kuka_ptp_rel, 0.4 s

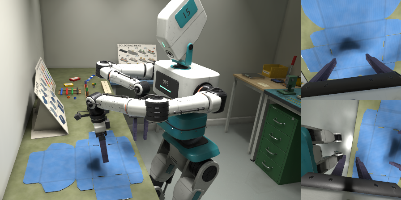R joints 93 15 -94 126 89 -84 33, 271 -4 905, 1 5 -100, 98 -22 0, 40. L joints 94 10 -101 75 103 -86 51, 469 22 888, -14 3 -99, -23 -97 0, 120. Torso joints 345. Base. Camera 819 1014 1564, -47 -80 -36, -87 48 6

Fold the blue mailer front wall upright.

R: PTP_REL {A1 -5.27, A2 -1.00, A3 -6.20, A4 -2.11, A5 -8.22, A6 3.32, A7 0.28}
R: GRIP(0.4)
L: PTP_REL {A1 -5.44, A2 -1.20, A3 -2.03, A4 -2.57, A5 -3.89, A6 4.03, A7 -1.04}
